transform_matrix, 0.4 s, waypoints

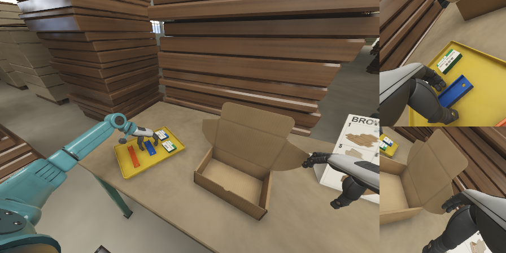R 478 -212 1012, 20 3 -98, 88 44 19, 88, tips 15 -4 125, 21 98 125, 4 99 125. L 522 440 838, 0 0 -100, -84 55 0, 55, tips 15 -11 125, 21 -81 125, 4 -81 125. Base. Head 24 37. Camera 163 36 1337, 73 33 -59, 41 -91 0
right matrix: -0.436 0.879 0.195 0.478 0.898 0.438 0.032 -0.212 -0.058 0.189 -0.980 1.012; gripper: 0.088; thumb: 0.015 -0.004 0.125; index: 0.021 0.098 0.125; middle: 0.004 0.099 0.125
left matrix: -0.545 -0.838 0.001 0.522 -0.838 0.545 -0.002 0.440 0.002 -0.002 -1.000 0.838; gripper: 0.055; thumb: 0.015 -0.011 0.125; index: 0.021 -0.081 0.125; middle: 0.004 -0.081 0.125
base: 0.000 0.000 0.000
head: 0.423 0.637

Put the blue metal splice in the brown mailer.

right thumb: 0.015 -0.005 0.125; middle: 0.004 0.098 0.125
left matrix: -0.545 -0.838 0.000 0.522 -0.838 0.545 -0.003 0.440 0.003 -0.002 -1.000 0.837; gripper: 0.031; thumb: 0.015 -0.018 0.125; index: 0.021 -0.074 0.125; middle: 0.004 -0.073 0.125
